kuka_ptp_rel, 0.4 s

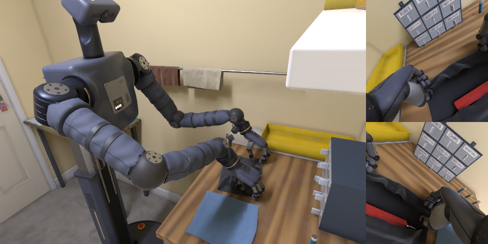R joints 65 13 -95 77 29 -63 90, 602 15 152, 2 10 -99, 100 -9 1, 29, tips 15 26 124, 21 69 125, 4 70 125, -12 69 121, -27 71 109. L joints 24 14 -11 83 21 -66 5, 624 212 152, 0 -11 -99, -100 10 -1, 15, tips 16 -37 121, 21 -65 124, 4 -68 124, -12 -68 122, -28 -70 109. Torso joints 830. Base. Camera 608 -654 768, -32 84 -44, 95 31 -8

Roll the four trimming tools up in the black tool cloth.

R: PTP_REL {A1 0.08, A2 -0.24, A3 0.18, A4 -0.80, A5 0.28, A6 0.39, A7 -0.51}
R: GRIP(7.4)
R: SET_thumb({thumb_x 1.1, thumb_y 17.6, thumb_z -4.4})
R: SET_index({index_x 0.0, index_y -10.5, index_z -2.2})
R: SET_middle({middle_x 0.1, middle_y -6.0, middle_z -1.1})
R: SET_ring({ring_x 0.0, ring_y -4.3, ring_z 0.0})
R: SET_little({little_x -0.1, little_y -5.5, little_z 0.1})
L: PTP_REL {A1 0.23, A2 -0.28, A3 0.00, A4 -0.55, A5 -0.61, A6 0.77, A7 0.34}
L: GRIP(0.0)
L: SET_thumb({thumb_x 0.2, thumb_y -6.0, thumb_z -1.5})
L: SET_index({index_x 0.0, index_y 7.1, index_z -2.3})
L: SET_middle({middle_x 0.0, middle_y 5.6, middle_z -0.4})
L: SET_ring({ring_x 0.0, ring_y 5.8, ring_z 0.0})
L: SET_little({little_x -0.2, little_y 5.6, little_z 0.0})
